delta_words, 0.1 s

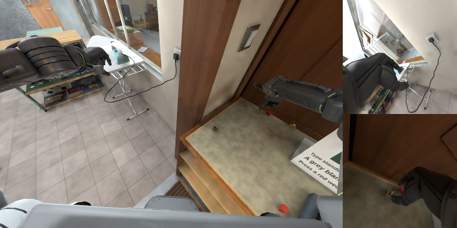R 535 475 458, 0 100 0, 94 0 35, 18, tips 13 18 104, 13 61 105, 5 36 63, -8 34 56, -18 32 50. L -244 223 422, 3 88 47, -4 47 -88, 20, tips 12 -17 105, 12 -61 106, 5 -37 62, -8 -34 55, -18 -33 50. Base. Camera 538, 0 76 65, 100 0 0

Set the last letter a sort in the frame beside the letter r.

R left 1 down 9 open 1t500500500i500500500m500500500r500500500l500500500 L right 0 close 1t500500500i500500500m500500500r500500499l500500500 B500500500
